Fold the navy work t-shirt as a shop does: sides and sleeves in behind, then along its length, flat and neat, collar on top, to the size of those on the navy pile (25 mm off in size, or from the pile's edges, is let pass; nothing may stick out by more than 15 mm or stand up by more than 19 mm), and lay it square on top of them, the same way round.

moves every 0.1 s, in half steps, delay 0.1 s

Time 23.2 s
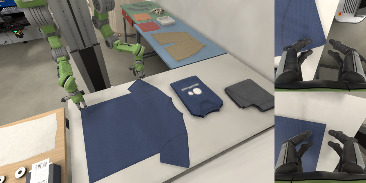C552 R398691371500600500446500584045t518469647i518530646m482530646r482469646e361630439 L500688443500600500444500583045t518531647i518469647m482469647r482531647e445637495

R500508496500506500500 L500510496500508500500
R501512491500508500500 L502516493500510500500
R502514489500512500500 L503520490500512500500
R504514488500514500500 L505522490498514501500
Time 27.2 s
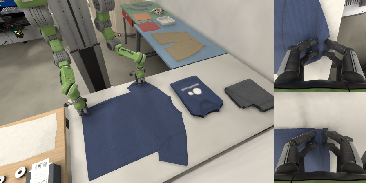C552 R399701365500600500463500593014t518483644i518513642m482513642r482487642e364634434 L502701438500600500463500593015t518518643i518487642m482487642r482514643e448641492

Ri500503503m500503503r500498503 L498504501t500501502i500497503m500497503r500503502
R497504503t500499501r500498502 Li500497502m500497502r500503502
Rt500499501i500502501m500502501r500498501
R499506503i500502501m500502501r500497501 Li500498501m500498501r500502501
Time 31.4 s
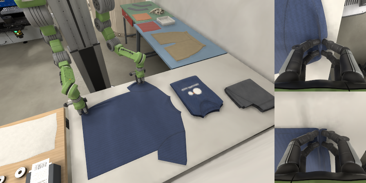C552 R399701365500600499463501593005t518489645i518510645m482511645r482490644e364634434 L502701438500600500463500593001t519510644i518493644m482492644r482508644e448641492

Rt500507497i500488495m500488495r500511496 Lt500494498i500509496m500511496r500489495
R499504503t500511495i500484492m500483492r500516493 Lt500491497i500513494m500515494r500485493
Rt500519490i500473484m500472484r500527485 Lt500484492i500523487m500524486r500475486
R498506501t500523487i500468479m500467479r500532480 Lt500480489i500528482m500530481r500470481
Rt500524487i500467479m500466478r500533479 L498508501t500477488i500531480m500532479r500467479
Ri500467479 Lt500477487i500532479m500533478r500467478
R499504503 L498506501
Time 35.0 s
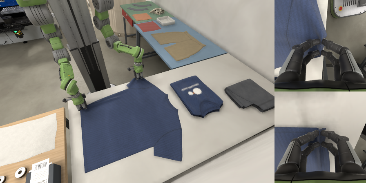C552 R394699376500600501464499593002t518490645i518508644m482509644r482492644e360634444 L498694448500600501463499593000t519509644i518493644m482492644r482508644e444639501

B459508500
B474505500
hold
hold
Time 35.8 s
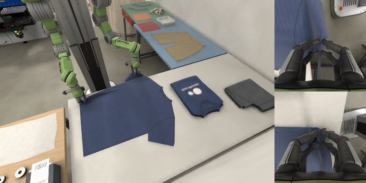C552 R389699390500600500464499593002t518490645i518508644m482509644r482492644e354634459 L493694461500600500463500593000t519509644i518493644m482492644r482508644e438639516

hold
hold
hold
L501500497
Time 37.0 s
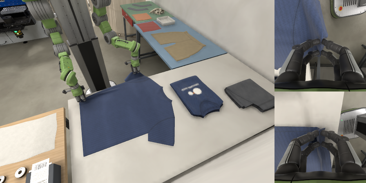C552 R389698390500600500464500593002t518490645i518508644m482509644r482492644e354634459 L493693462500600500463500593000t519509644i518493644m482492644r482508644e438639516

hold
hold
R498498501 L499490498
R500496500 L502482493
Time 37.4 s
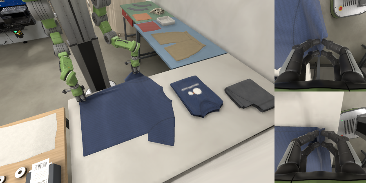C552 R389698391500600500464500593002t518490645i518508644m482509644r482492644e354634459 L493693462500600500463500593000t519509644i518493644m482492644r482508644e439639516

R500494500 L504474488
R500492500 L506472487
R498492501 L507468484
R498492501 L506468483
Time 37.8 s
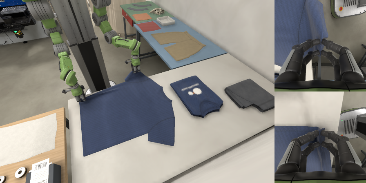C552 R389697390500600500464500593002t518490645i518508644m482509644r482492644e354633459 L494687459500600500463500593000t519509644i518493644m482492644r482508644e441637514

R498492501 L507466480
R500490500 L507466478
R499490498 L510466475
R499490498 L509468473
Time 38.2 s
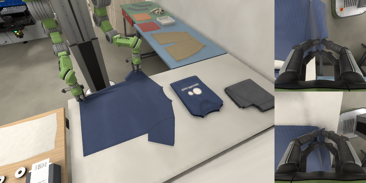C552 R389695390500600500464500593002t518490645i518508644m482509644r482492644e354633459 L496680454500600500463500593000t519509644i518493644m482492644r482508644e444633510

R499490498 L511470472
R500488500 L512472470
R498490501 L512474470
R498490501 L512476470
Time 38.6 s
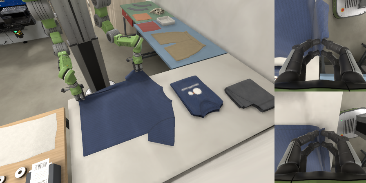C552 R389693389500600500464500593002t518490645i518508644m482509644r482492644e354632458 L498675448500600500463500593000t519509644i518493644m482492644r482508644e449629504

R498490501 L510478470
R500490500 L510482470
R500492500 L509486473
R499494498 L508488476
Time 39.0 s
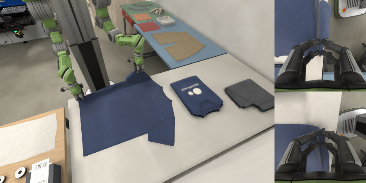C552 R389691389500600500464500593002t518490645i518508644m482509644r482492644e354631458 L501671441500600500463500593000t519509644i518493644m482492644r482508644e452626498

R498494501 L507488480
R498494501 L506490483
L503494490
hold
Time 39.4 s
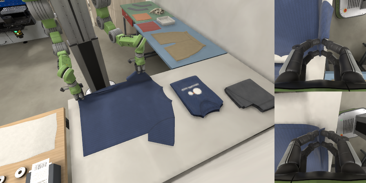C552 R389691389500600500464500593002t518490645i518508644m482509644r482492644e355631458 L502670437500600500463500593000t519509644i518493644m482492644r482508644e454624496

hold
hold
hold
R499498503
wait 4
B503499500
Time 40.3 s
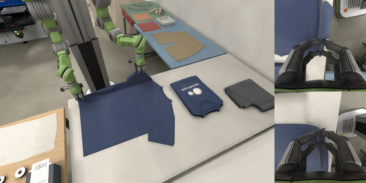C552 R389690389500600500464500593002t518490645i518508644m482509644r482492644e355631458 L502670437500600500463500593000t519509644i518493644m482492644r482508644e454624495

B513497500
L500500500 B526495500
B536494501
B538493501
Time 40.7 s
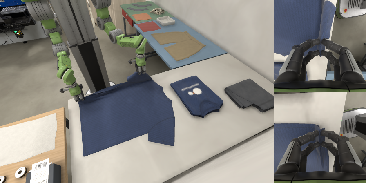C552 R392690381500600500464500593002t518490645i518508644m482509644r482492644e358631449 L505669430500600500463501593000t519509644i518493644m482492644r482508644e458624487

B533494500
B521496500
hold
hold
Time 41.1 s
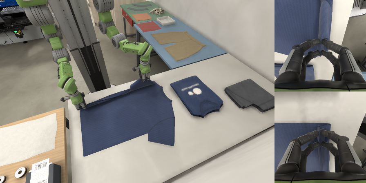C552 R397691369499600501464499593002t518490645i518508644m482509644r482492644e361631440 L510671418500600501463499593000t519509644i518493644m482492644r482508644e461624478

hold
hold
hold
hold
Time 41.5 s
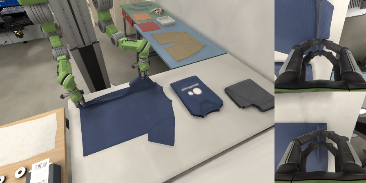C552 R396690372500600500464500593002t518490645i518508644m482509644r482492644e362631440 L509669421500600500463500593000t519509644i518493644m482492644r482508644e461624478

hold
hold
hold
hold
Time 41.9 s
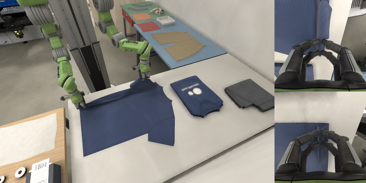C552 R396691371500600500464500593002t518490645i518508644m482509644r482492644e362631440 L509670420500600500463500593000t519509644i518493644m482492644r482508644e461624478

hold
hold
hold
hold
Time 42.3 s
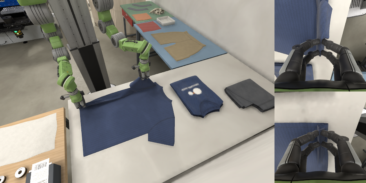C552 R396691371500600500464500593002t518490645i518508644m482509644r482492644e362631440 L509670420500600500463500593000t519509644i518493644m482492644r482508644e462624478

hold
hold
hold
hold
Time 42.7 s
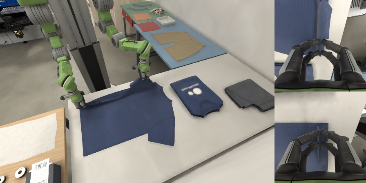C552 R396690372500600500464500593002t518490645i518508644m482509644r482492644e362631440 L509670420500600500463500593000t519509644i518493644m482492644r482508644e461624478

hold
hold
hold
hold
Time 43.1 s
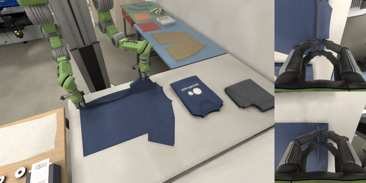C552 R396691371500600500464500593002t518490645i518508644m482509644r482492644e362631440 L509670420500600500463500593000t519509644i518493644m482492644r482508644e461624478

hold
hold
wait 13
L503500490
R499502503 L507502480
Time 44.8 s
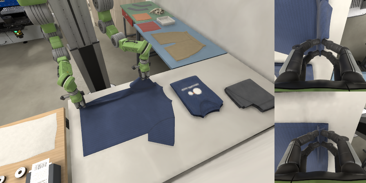C552 R396690371500600500464500593002t518490645i518508644m482509644r482492644e362631440 L509670420500600500463500593000t519509644i518493644m482492644r482508644e461624478

L511504472
R499504503 L512504470
R497502503 L512506465
R497504503 L512508465
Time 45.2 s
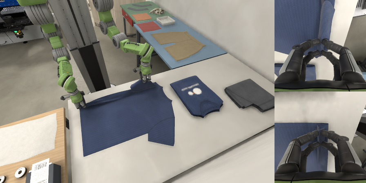C552 R396691372500600500464500593002t518490645i518508644m482509644r482492644e361631441 L512671412500600501463499593000t519509644i518493644m482492644r482508644e465623472

R497504503 L511512463
R497504503 L513514463
R498504505 L513516463
R498504505 L513518463
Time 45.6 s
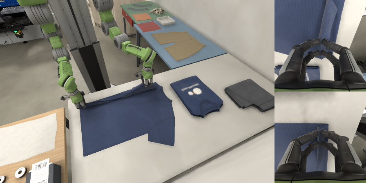C552 R396692372500600500464500593002t518490645i518508644m482509644r482492644e361632441 L515675404500600501463499593000t519509644i518493644m482492644r482508644e469621465

R497504503 L511522463
R497504503 L512526465
R497504503 L512528470
R498504505 L511528472
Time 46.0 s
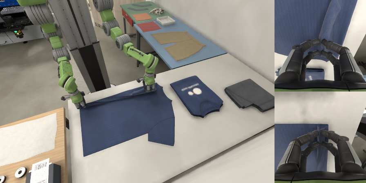C552 R395694373500600500464500593002t518490645i518508644m482509644r482492644e361632442 L518680397500600501463499593000t519509644i518493644m482492644r482508644e473619459

R498504505 L508530476
R498504505 L507530478
R497504503 L505530481
R497504503 L506530483
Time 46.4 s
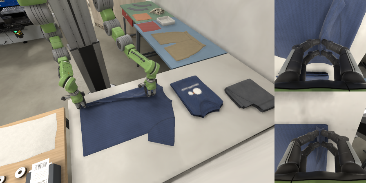C552 R395695373500600500464500593002t518490645i518508644m482509644r482492644e361633442 L520687391500600501463499593000t519509644i518493644m482492644r482508644e475617454

R497504503 L504530488
R498502505 L505526490
R497502503 L502522493
R497502503 L502518495
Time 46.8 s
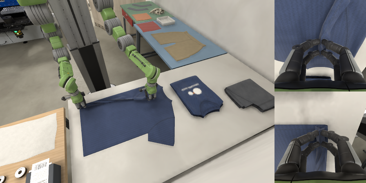C552 R395696374500600500464500593002t518490645i518508644m482509644r482492644e360633443 L521693389500600501463499593000t519509644i518493644m482492644r482508644e477615450

L499510498
hold
hold
hold
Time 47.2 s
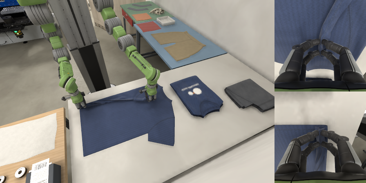C552 R395696374500600500464500593002t518490645i518508644m482509644r482492644e360633443 L521695388500600500463500593000t519509644i518493644m482492644r482508644e478615450

hold
L498498501
R500500500 L500498500
L500498500
R500498500
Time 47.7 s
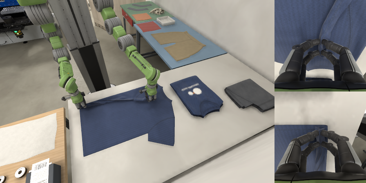C552 R395696374500600500464500593002t518490645i518508644m482509644r482492644e360633443 L521695388500600500463500593000t519509644i518493644m482492644r482508644e478614450

hold
hold
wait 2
R500500500504500500500
R499500498510500503500
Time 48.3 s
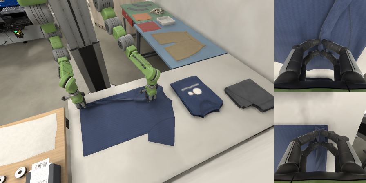C552 R395696374499600501464499593002t518490645i518508644m482509644r482492644e361633442 L521695388500600500463500593000t519509644i518493644m482492644r482508644e478614450

R500498496513500506500
R502498493516500507500
R502498493518498508500i500467478
R502498493520500507500
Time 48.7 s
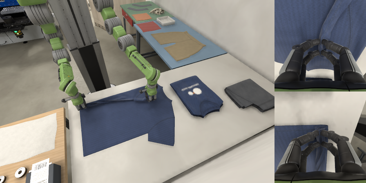C552 R395696372495599512464486592002t518491644i518508644m482509645r482493644e364630434 L521695388500600500463500593000t519509644i518493644m482492644r482508644e478614449

R502498493522500507500
R502498493523500508500
R503498492523500510500
R503498492523500510500
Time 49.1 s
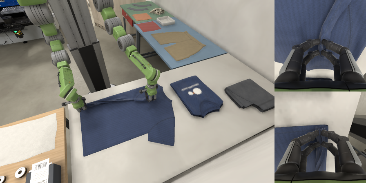C552 R396696371489595529465469589002t518491644i518509644m482509645r482493644e370626423 L521695388500600500463500593000t519509644i518493644m482492644r482508644e478614450

R503498492523500508500
R502498493523500508500
R502498493521500509500m500466477
R502498493518500508500i500466478
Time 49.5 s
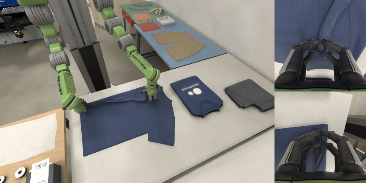C552 R396696370483588544468453582002t518491644i518509644m482509645r482494644e375620410 L521695388500600500463500593000t519509644i518493644m482492644r482508644e478614450

R502498495517500506500
R500498496517500506500
R500498496515500505500
R501498497510498505500e517494466 Le503494497
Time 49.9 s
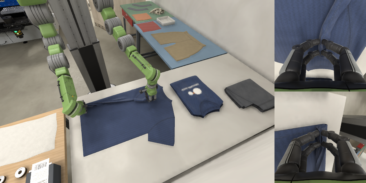C552 R397695368479581555471441575002t518491644i518509645m482509645r482494643e380616399 L521695388500600500463500593000t519509644i518493644m482492644r482508644e478615450

R500498500505498502500
hold
hold
hold
